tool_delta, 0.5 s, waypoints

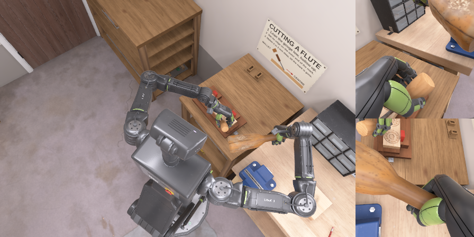R 451 1217 422, -8 92 -39, -8 38 92, 0, tips 14 48 120, 21 44 123, 5 43 121, -13 47 122, -27 47 108. L 224 1300 553, 4 90 -44, -100 5 0, 32, tips 15 -23 124, 21 -71 125, 4 -69 125, -12 -65 122, -28 -67 109. Base. Camera 2278, -2 91 42, 100 2 0

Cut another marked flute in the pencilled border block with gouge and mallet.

R505496502500504502500t511535477i496470479m501493496l500499500 L498500500500500500485t505463486i499520494m501510496r500505498l500499500 B500500500
